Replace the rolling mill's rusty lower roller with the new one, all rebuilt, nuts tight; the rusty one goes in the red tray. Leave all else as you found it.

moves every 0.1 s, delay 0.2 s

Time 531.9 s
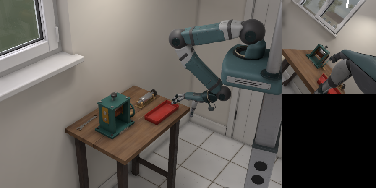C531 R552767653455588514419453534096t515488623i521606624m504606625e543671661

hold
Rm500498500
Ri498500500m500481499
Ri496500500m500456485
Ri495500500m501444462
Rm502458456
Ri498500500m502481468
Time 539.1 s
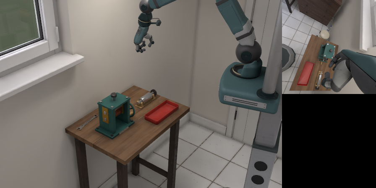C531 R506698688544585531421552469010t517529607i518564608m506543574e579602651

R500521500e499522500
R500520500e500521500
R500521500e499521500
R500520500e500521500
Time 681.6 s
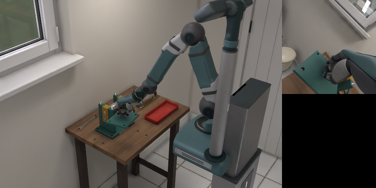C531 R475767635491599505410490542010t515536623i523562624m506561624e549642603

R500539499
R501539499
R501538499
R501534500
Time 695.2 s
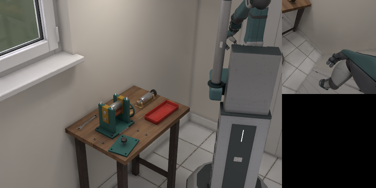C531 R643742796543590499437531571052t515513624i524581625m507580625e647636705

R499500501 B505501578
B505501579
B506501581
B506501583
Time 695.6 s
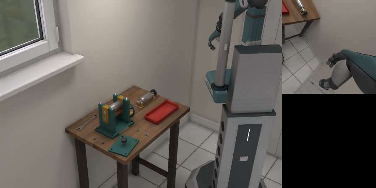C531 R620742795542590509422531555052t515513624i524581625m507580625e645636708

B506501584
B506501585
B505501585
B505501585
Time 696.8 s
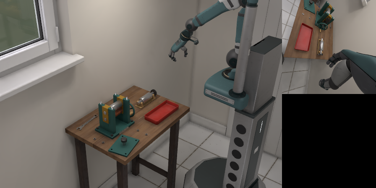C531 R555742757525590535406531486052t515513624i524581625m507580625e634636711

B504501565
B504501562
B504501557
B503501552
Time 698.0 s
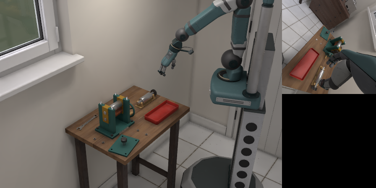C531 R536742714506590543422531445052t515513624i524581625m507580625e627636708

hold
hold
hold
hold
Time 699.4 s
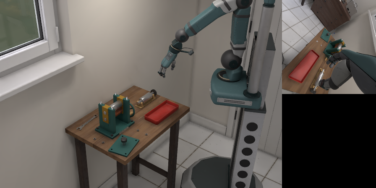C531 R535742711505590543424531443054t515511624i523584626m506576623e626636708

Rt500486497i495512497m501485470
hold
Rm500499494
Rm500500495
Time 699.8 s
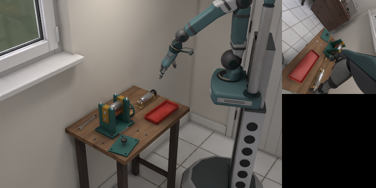C531 R535742711505590543424531443070t515490624i516605624m506544580e626636708

R496501499500499501500t501512502i500491502
R487504496501497503500i500488502
R476507492501495506500t500514501i500488501
R464510488502493509500t500510500i500489500
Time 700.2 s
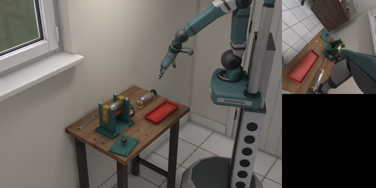C531 R534743711503590543424530442064t515493624i515600625m506543575e626636708

R458512485502491511500t500509500i500489500
R454512484502491512500t500511500i500489500
R454513484502492513500t500511500i500489500
R454513483502492513500t500509500i500496500
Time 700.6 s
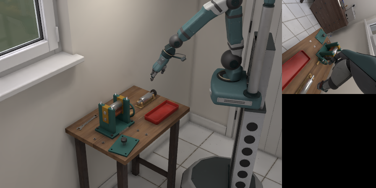C531 R518747706487588545427522435043t516507625i515585626m506543575e614637708

R453513483502492513500t500502500i500495500
R453513483503493513500t500502500
R454513483503493513500t500502500
R454513483503494513500t500504499i500495499
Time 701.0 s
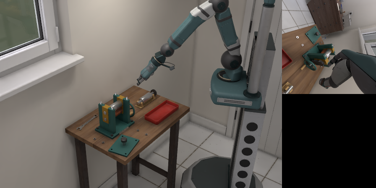C531 R497752699466582545432512428030t515515625i515577626m506543575e596641705

R455516484502494513500t500502500i500499500
R460522486502495512500
R469527489502496509500
R484529493501498505500
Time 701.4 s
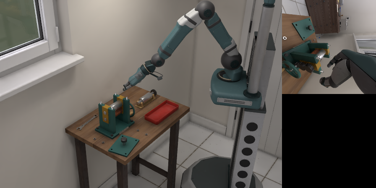C531 R476759693448573545437503422025t516518625i515574625m506543574e579649702

R495527497
R500521499
R501514499
hold
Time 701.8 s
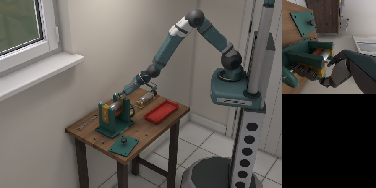C531 R470770691443569544439500421026t515518625i515575626m506543574e566658700

R500501500
hold
hold
Rt500506500i500494500
hold
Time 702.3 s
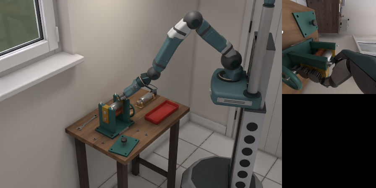C531 R470773690443569544439500421026t515518625i515575626m506543574e564661699

Rt500506500i500494500
Rt500506500i500494500
Rt500506500i500494500
Rt500506500i500494500
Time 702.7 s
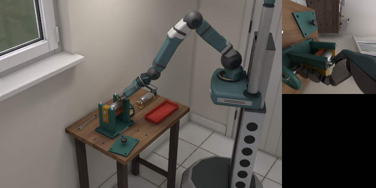C531 R470773690443569544439500421017t516524625i516569626m506543574e564661699

Rt500504499i500495499
Rt501515495i502485495m500500498
Rt502525491i504475490m500500497
Rt503530488i505471487m500500497
Ri504472488m500500497
Rt502530488i504472488m500500497
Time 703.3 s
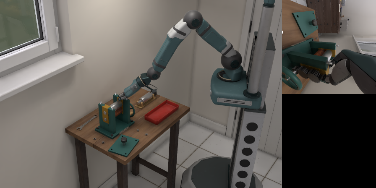C531 R470773690443569544439500421011t516528624i516565625m506543573e564661699

Rm500500497
Ri503471488m500500497
hold
Rt502529489m500500497
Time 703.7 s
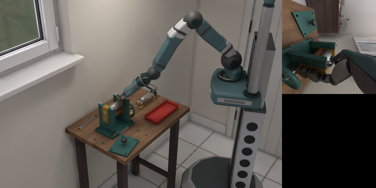C531 R470772691442569544439499421010t517529624i519565626m506543569e564660699

hold
Rm500500497
hold
hold
R500493500m500501499
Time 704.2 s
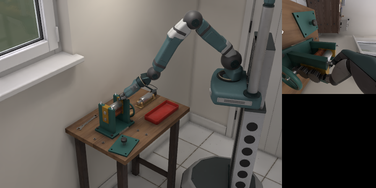C531 R470773690443569544439500421011t516529624i515565625m506543565e564661699

R501486500
R501477500
R501472500
R506465498500499500500
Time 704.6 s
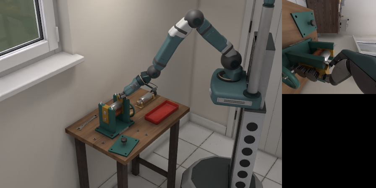C531 R470769690443569544439500421011t516529624i515565625m506544563e566659699

R514464495
R530478489500497500500
R542495483500495500500
R547510482500494500500
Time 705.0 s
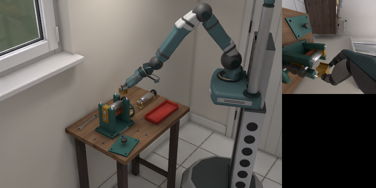C531 R474755689442569543440500420011t516529624i515565625m506544563e575651700

R544520483500495500500
R533533488500496500500
R521544492500497500500
R510551495t501529489m500501499
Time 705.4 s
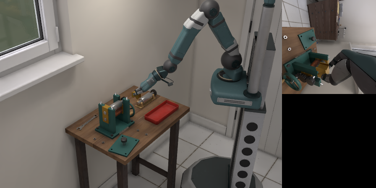C531 R493761681438569538447500415011t516529624i515565625m506544563e583646699

R503553498
R501553499
R501551500
R501546500
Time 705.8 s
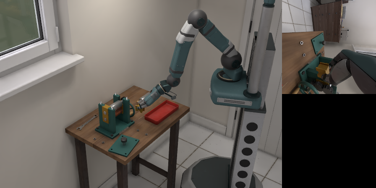C531 R497783680438569537448500414011t516529624i515565625m506545562e568657693

R500540500
R501529499
R501519499
R501513499
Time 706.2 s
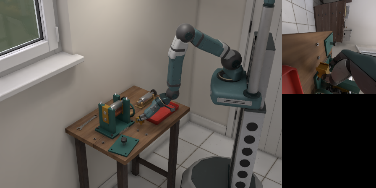C531 R497803680438569537448500414011t516529624i515565625m506545562e554675690

R501510500
R500505500
hold
hold
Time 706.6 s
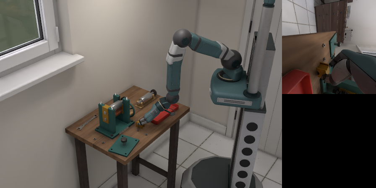C531 R497808680438569537449500414011t515529624i515565625m506545562e550681688

R500501500t501515496i503484495
Rt501500500i500499500
Rt500498500i500502500
Rt501497500i500504500
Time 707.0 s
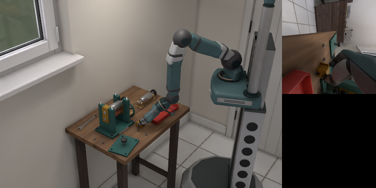C531 R497808680438569537449500414012t515528624i515565625m506545562e550682688

Rt500491500i500510500m500500502
Rt500490500i500510500m500499506
Rt500493500i500506500m500500507
Rt500498500i500501500m500500506
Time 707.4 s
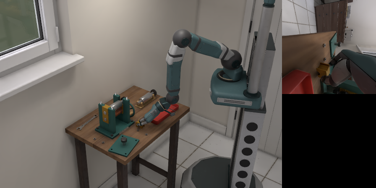C531 R497809680438569537449500414022t515522625i515572626m506545563e550682688

Rm500500505
Rm500499504
Rm500499504
Rm500500502
Rm500500501
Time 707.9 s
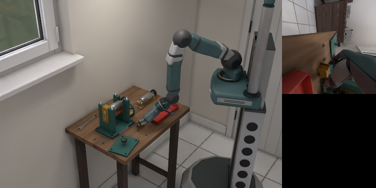C531 R497809680438569537449500414027t515518625i515576626m506544572e550682688

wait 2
R500487500
R500473500
R500459500
R500451500
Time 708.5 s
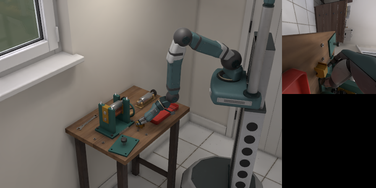C531 R497805680438569537449500414027t515518625i515576626m506544574e551680689

R500447501
R500445501
R496445500500500499500
R489448497499501498500
